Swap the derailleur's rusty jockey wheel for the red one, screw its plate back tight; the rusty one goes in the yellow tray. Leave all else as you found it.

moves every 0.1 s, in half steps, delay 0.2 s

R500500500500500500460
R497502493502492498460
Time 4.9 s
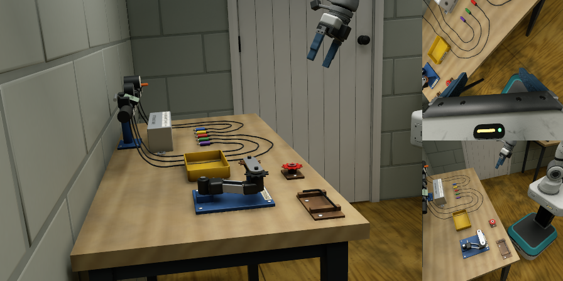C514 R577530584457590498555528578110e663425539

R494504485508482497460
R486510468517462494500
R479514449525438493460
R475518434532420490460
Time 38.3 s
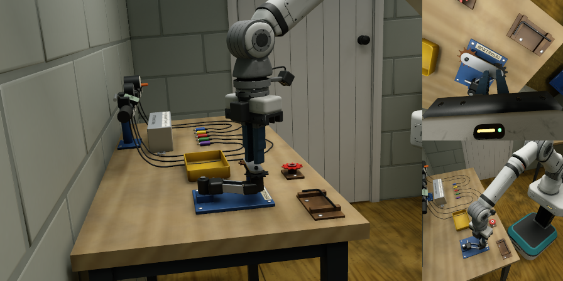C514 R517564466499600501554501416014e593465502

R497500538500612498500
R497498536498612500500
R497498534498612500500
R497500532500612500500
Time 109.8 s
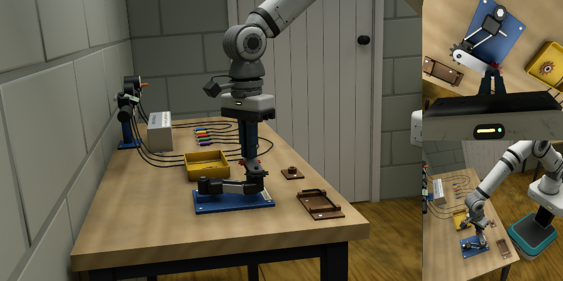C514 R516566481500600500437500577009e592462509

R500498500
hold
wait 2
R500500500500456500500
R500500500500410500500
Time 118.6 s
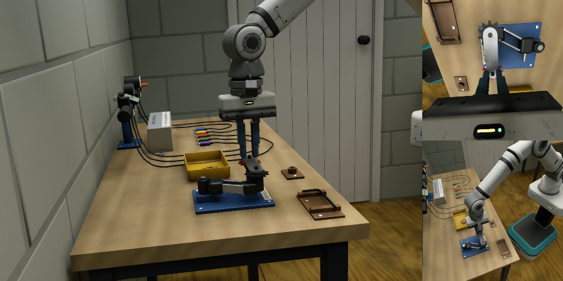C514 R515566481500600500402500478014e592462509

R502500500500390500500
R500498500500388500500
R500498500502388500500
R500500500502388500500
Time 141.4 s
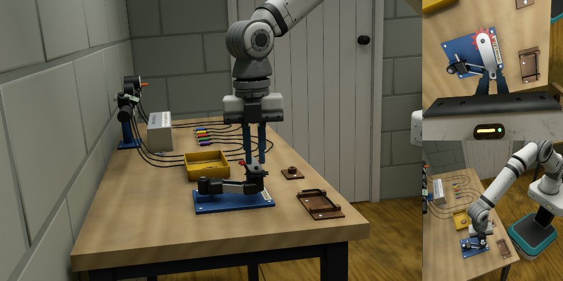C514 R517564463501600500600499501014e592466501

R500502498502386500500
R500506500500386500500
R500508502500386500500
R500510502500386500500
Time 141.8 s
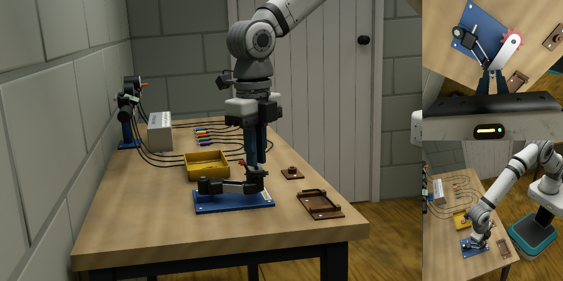C514 R517564462500600501567499574014e592466500

R500508500500394502500
R500504500500432502500
R500500500500474500500
hold
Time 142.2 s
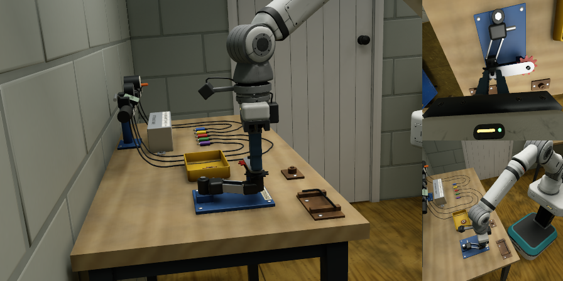C514 R517566462500600500493500600014e592467500

hold
R502500500500500500486
hold
hold
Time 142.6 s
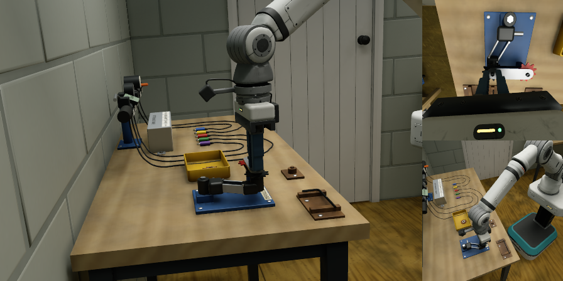C514 R517566462500600500481500598014e592467500

hold
R500498500500508500500
R500498500500546500500
R500498500500586500500
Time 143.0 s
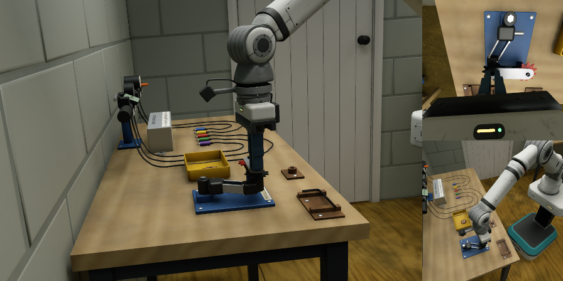C514 R517566462500600500481500598007e592467500

R500498500500608500500
R500498500500612500500
R500498500500612500500
R500498502500610500500
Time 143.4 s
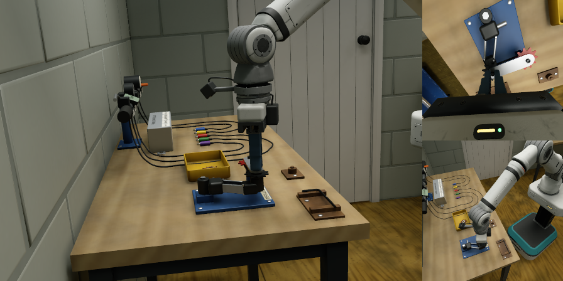C514 R517566462500600500533500595007e592467500

R500498502498610500500
R500500502498612500500
R500500502500612500500
R500500502500612500500
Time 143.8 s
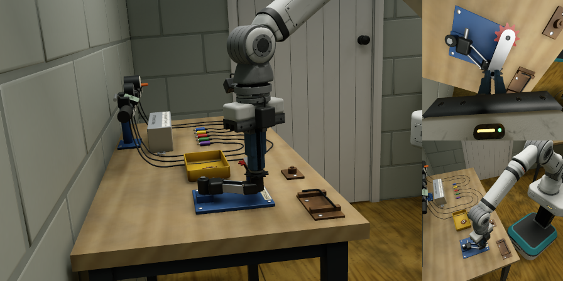C514 R517567462500600500591500542007e592467500

R500500502500612500500
R502500502500612498500
R502500502500612498500
R502500502500612500500
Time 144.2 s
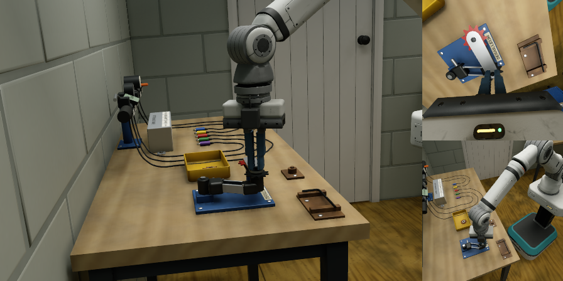C514 R517567462500600500592500462007e592467500

R502500500500612500500
R502500500498612500500
R502500500498612498500
R502500500498612498500
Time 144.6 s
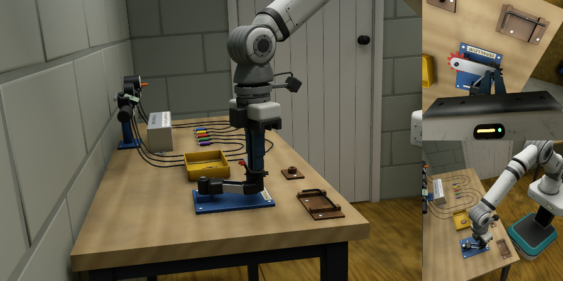C514 R517567462500600500536500407007e592467500

R502500500498612500500
R502500500500610500500
R502500500500610500500
R502500500498612500500
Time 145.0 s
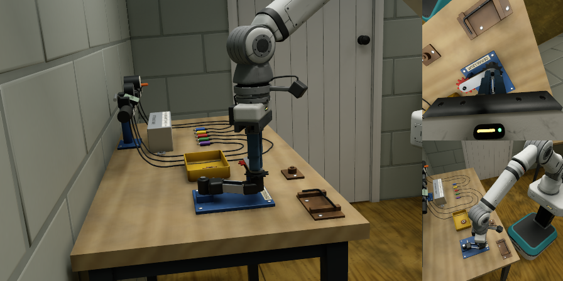C514 R517567462500600500456500410007e592467500

R502500500498612500500
R500500500498612498500
R500500500498612498500
R500500500500612500500
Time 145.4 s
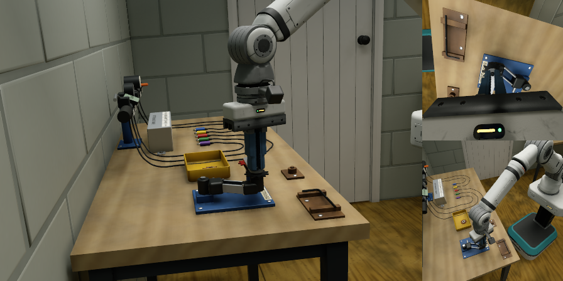C514 R517567462499600500405499470007e592467500

R500500500500612500500
R500500500500604500510
R500500500500568500507
hold
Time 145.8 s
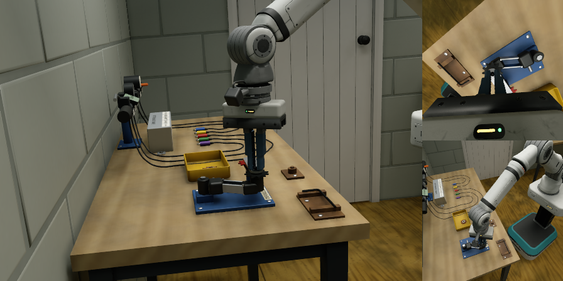C514 R517567462500600500413500548007e592467500

hold
hold
hold
R502494500500498502500
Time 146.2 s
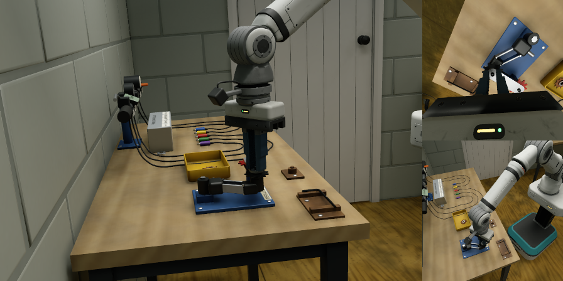C514 R517567462500600500431500572014e592467500

R504488501502490502500
R510482499507470505500
R514482498513448510500
R523488497518428513500
R529496498524416514500
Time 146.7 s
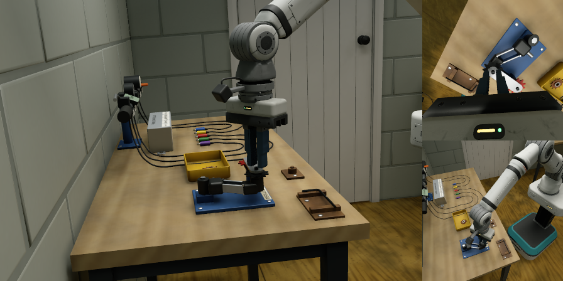C514 R518565462498600502424497565014e593465499

R529500496527408510500
R529502496529406508500
R529504496529406506500
R531504494532406505500
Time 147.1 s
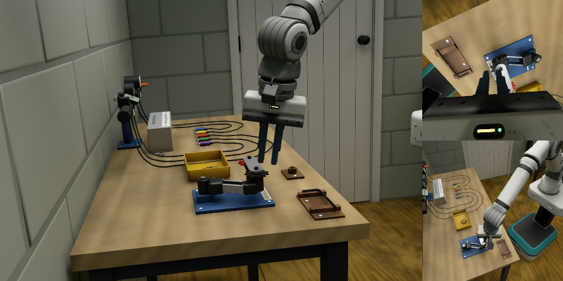C514 R523563461485598513402483510014e600460496

R531506494532406503500
R529506494534406501500
R529508494535408499500
R529508492535408499500
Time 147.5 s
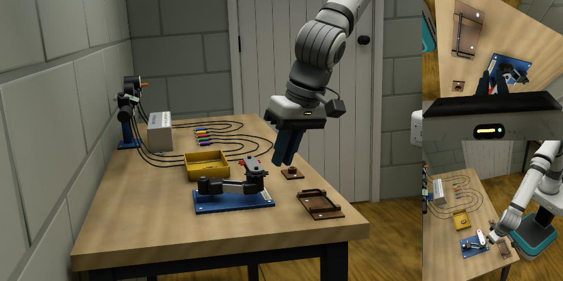C514 R529565460470594519420486442014e607455494

R530508490537408497500
R531508492537408497500
R532510490537408497500
R531512492539408497500
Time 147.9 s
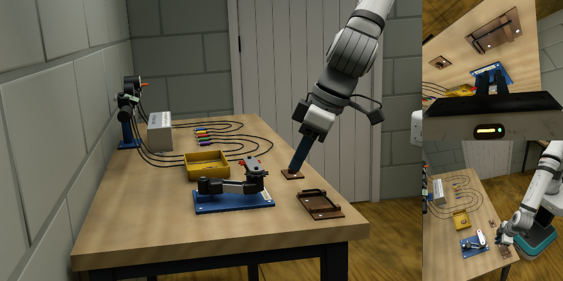C514 R535566458458589518476508403014e613452493

R532514490539408497500
R532514490539408497500
R532516490539410497500
R532520490539410497500
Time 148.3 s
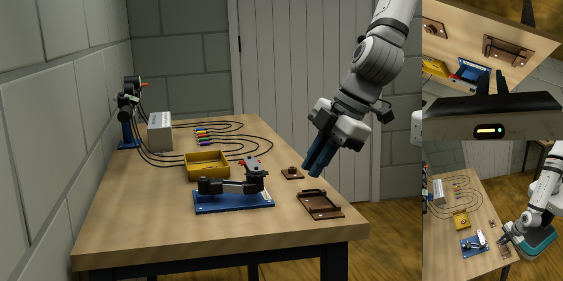C514 R542569456451586511541534416014e617449492

R530524490539410497500
R527524492535416499500
R519522495526436500500
R513518496518460499500
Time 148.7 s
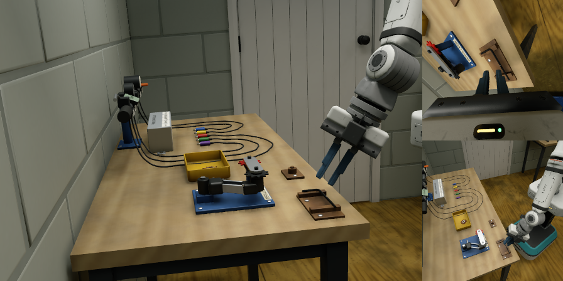C514 R548573454449586501582550471014e619448492

R506510499508480499500
hold
R500498502500500500500
hold
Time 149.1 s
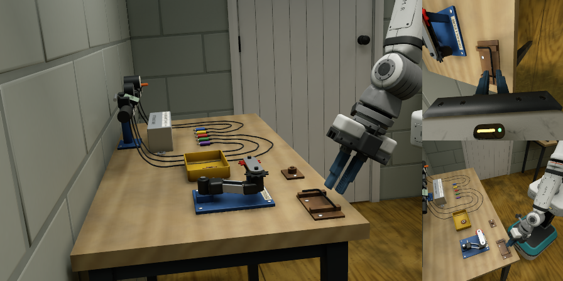C514 R551577453450586496586550508014e618449491

hold
R496504499500500500496
R494510499
R490516499498500500500
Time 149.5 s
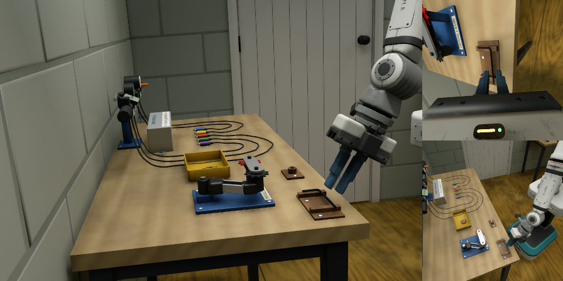C514 R551577453450586496586550508014e618449492

R488518498
R490516499
R492514499
R494510499
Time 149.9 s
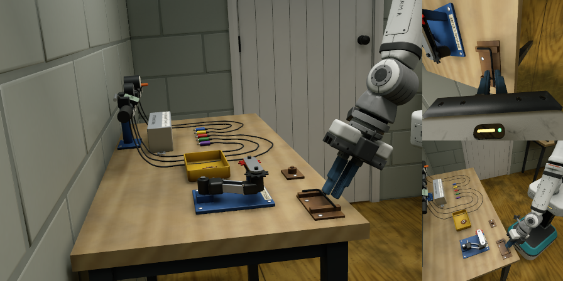C514 R549580453450586495586550507010e616451491

R496506499
R498502500
R498502500500500498490
hold
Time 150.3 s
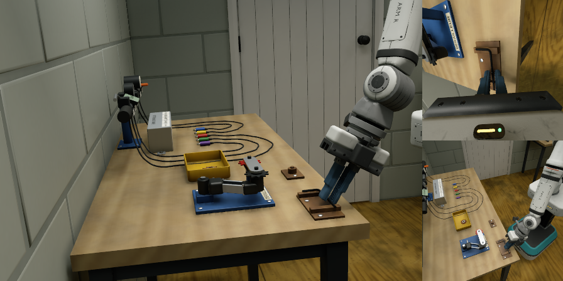C514 R548582453450586495586550507010e614453490

hold
hold
hold
hold
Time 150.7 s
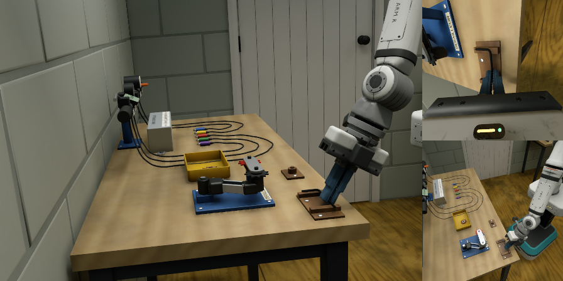C514 R548582453451587495587549508003e614453490

R500490502496502499500
R498478502490506499500
R488454500472516496500
R480434501455528492500
R469428506444538484500
